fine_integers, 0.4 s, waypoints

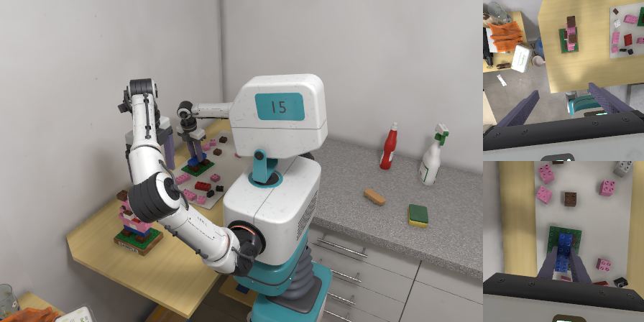R 574 -378 63, -3 -17 -99, -99 16 0, 30. L 331 173 379, 0 0 -100, 0 -100 0, 128. Base. Camera -286 838 1004, 39 -74 -55, -89 -46 0
57428,-37755,6291,19507,-22847,1616,3040,33083,17281,37935,31399,24,10,12800,0,0,0

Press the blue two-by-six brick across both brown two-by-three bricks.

57472,-37792,5627,19510,-22845,1624,5,33081,17276,37932,31399,24,7,12800,-8,3,0
